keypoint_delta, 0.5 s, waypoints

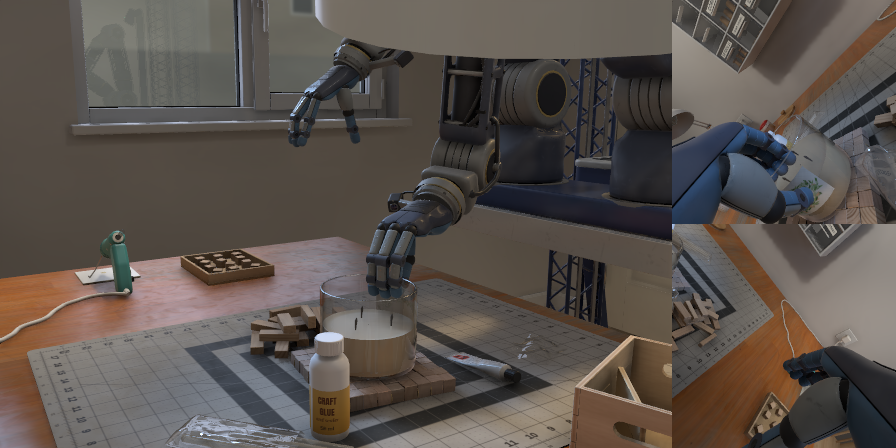R -12 57 1034, 0 100 0, -86 0 -51, 81, tips 13 -10 103, 18 89 104, 3 90 105, -11 90 102. L 59 210 713, -23 92 -32, 53 39 75, 26, tips 13 -20 104, 18 -59 105, 3 -58 105, -10 -60 103. Camera 298, 0 19 98, 100 0 0

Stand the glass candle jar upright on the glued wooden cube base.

R500500500500500500500500500 L520415501503503503498499497t500500500i500500500m500500500r500500500
